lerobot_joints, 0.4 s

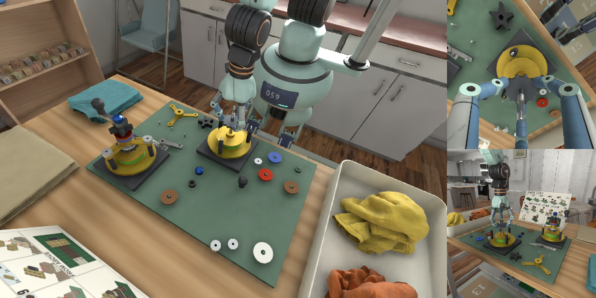R joints 7 20 126 0 26 -111, 372 -49 137, 1 -2 -100, -25 97 -2, 47, tips 0 -32 146, 28 15 146, -27 16 146. Torso joints 281. Base. Camera 821 136 553, -60 -27 -75, -49 87 8
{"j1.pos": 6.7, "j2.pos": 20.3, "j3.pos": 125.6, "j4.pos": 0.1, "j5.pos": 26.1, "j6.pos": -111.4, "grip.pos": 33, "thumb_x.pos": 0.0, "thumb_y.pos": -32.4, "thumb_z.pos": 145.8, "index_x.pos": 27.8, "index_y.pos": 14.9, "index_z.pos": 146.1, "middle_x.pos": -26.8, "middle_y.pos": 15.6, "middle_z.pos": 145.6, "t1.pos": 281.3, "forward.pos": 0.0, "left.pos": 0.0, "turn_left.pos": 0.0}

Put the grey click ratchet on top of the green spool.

{"j1.pos": 6.6, "j2.pos": 25.5, "j3.pos": 125.8, "j4.pos": 0.1, "j5.pos": 20.6, "j6.pos": -111.3, "grip.pos": 23, "thumb_x.pos": 0.0, "thumb_y.pos": -21.2, "thumb_z.pos": 142.3, "index_x.pos": 11.9, "index_y.pos": 6.8, "index_z.pos": 140.4, "middle_x.pos": -13.0, "middle_y.pos": 7.9, "middle_z.pos": 140.6, "t1.pos": 281.3, "forward.pos": -0.2, "left.pos": -0.3, "turn_left.pos": 0.0}
